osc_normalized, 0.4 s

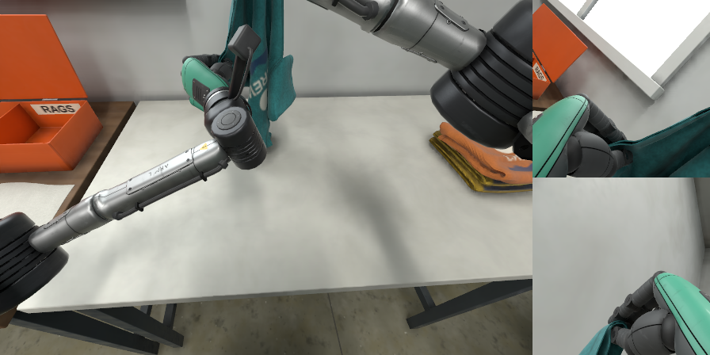R 644 -31 489, 85 -46 -24, 21 -13 97, 0, tips 16 39 125, 22 53 126, 4 49 126, -13 47 121, -27 49 110. L 621 42 254, 94 -31 -11, -32 -93 -17, 0, tips 13 -40 125, 17 -52 126, 3 -49 126, -13 -47 122, -28 -49 109. Base. Head -4 36. Camera 176 -6 422, 67 -6 -74, -7 -100 1

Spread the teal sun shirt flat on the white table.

[0.000, 0.000, 0.000, 0.000, 0.000, 0.000, 1.00, 0.000, 0.000, 0.000, 0.000, 0.000, 0.000, 0.000, 0.000, 0.000, 0.000, 0.000, 0.000, 0.000, 0.000, 0.000, 0.000, 0.000, 0.000, 0.000, 0.000, 0.000, 1.00, 0.000, 0.000, 0.000, 0.000, 0.000, 0.000, 0.000, 0.000, 0.000, 0.000, 0.000, 0.000, 0.000, 0.000, 0.000, 0.000, 0.000, 0.000, 0.000, 0.000]
